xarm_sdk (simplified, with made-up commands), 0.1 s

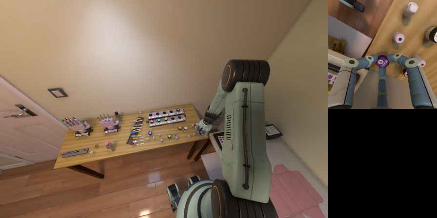R 352 -216 717, 1 0 -100, 100 -9 1, 25, tips 0 -20 146, 18 10 147, -17 10 147. Base. Camera 46 187 1506, 61 -19 -77, -30 -95 0
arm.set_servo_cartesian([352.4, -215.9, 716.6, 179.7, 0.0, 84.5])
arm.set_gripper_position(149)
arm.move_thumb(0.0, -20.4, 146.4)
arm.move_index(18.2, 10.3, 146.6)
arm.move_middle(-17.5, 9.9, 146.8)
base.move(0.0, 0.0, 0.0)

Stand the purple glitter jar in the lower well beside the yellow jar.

arm.set_servo_cartesian([352.4, -215.9, 716.7, 179.7, 0.0, 84.6])
arm.set_gripper_position(59)
arm.move_thumb(0.0, -12.0, 142.5)
arm.move_index(6.7, 3.7, 140.9)
arm.move_middle(-5.9, 3.4, 141.1)
base.move(-0.2, 0.0, 0.0)
